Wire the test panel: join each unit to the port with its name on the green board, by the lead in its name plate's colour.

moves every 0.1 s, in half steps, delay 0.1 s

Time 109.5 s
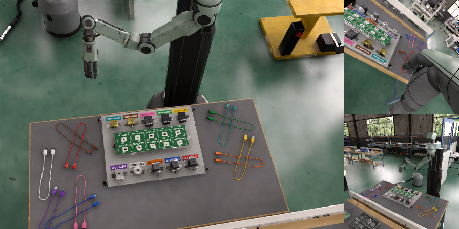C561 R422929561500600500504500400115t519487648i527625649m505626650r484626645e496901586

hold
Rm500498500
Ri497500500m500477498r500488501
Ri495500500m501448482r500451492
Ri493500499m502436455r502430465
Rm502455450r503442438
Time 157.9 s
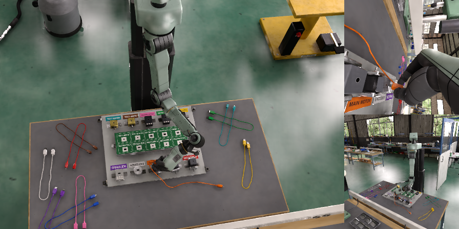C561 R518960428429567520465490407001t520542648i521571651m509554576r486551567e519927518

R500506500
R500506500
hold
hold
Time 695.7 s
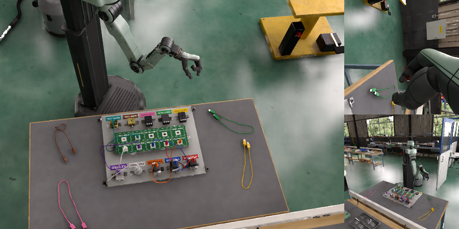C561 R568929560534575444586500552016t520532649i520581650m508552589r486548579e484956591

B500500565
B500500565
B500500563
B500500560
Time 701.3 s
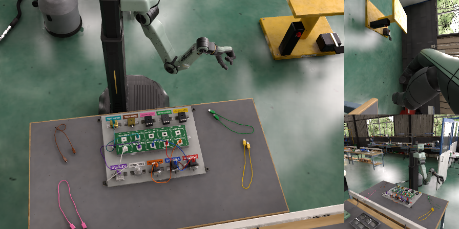C561 R621938581551575458567496575016t520532649i520581650m508552589r486548579e538968602

R480518373505510509500
R480522373505510511500
R480530376508508514500
R481536378509506516500
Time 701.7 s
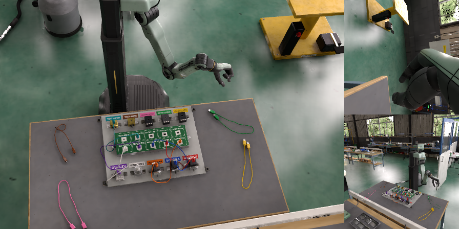C561 R616943552543581459572498570016t520532649i520581650m508552589r486548579e536965587

R482546382509506516500
R483560389512504516500
R487574405515502516500
R492584425515502516500
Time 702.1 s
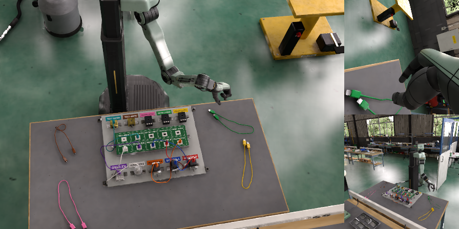C561 R611955527531589467574500568016t520532649i520581650m508552589r486548579e534959574

R496576452512500513500
R498556477507500507500
R500530492503500503500
hold
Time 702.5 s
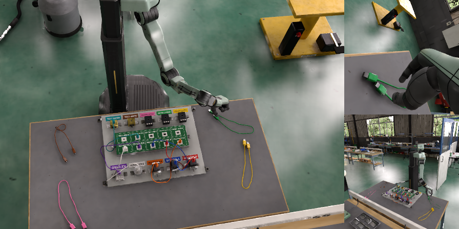C561 R610970518523594475574500568016t520532649i520581650m508552590r486548579e533955569

hold
hold
hold
hold
R499508501
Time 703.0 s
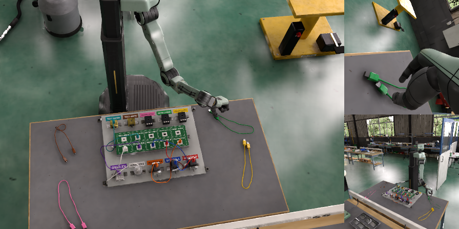C561 R610971518523594475574500568016t520532649i520581650m508552589r486548579e533955569

R497516500500502500500
R494526500
R494532500499504501500
R494538503
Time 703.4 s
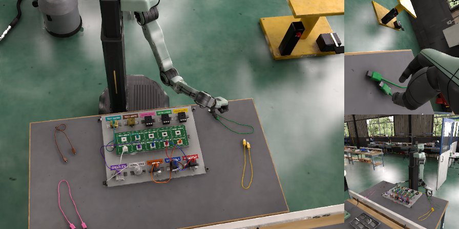C561 R609974518523594475574500567016t520532649i520581650m508552590r486548579e532957570

R494536503500502500500
R497528500
R500520500500502500500
R500512500
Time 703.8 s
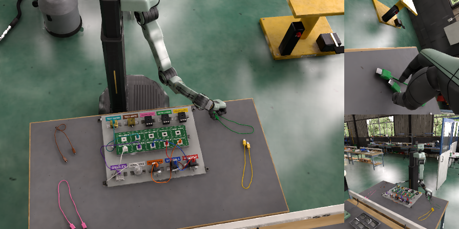C561 R608982518522594474576500566016t520532649i520581650m508552590r486548579e530960573

R500506500
hold
hold
Rt500504500i501496500
Rt500505500i501495500
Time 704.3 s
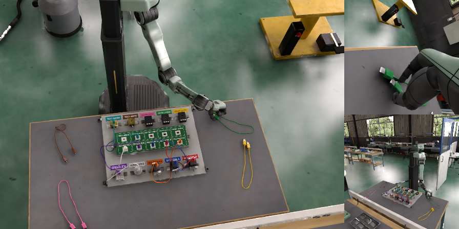C561 R608983518522594474576500565015t520532649i520580650m508552589r486548579e529960574

Rt500505500i501495500
Rt500505500i501494500
R499506499t500505500i501493500
Rt500505500i500498499
